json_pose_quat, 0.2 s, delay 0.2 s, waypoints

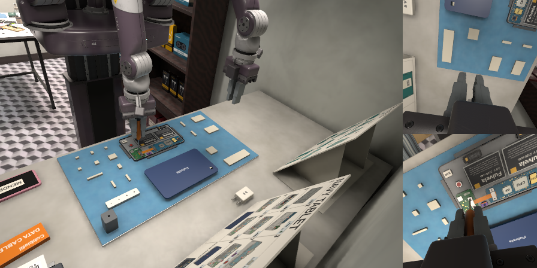R 385 -66 95, 0 1 -100, 25 97 1, 16. L 514 201 217, 0 0 -100, -100 1 0, 14. Base. Camera 932 -361 578, -55 58 -60, 64 75 14
{"right": {"position": [0.385, -0.066, 0.095], "rotation": [0.000, 0.124, 0.992, 0.003], "gripper": 0.016}, "left": {"position": [0.514, 0.201, 0.217], "rotation": [0.001, -0.703, 0.711, 0.000], "gripper": 0.014}, "base": [0.000, 0.000, 0.000]}

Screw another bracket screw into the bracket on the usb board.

{"right": {"position": [0.386, -0.064, 0.093], "rotation": [0.001, 0.569, 0.822, 0.002], "gripper": 0.009}, "left": {"position": [0.514, 0.200, 0.217]}}
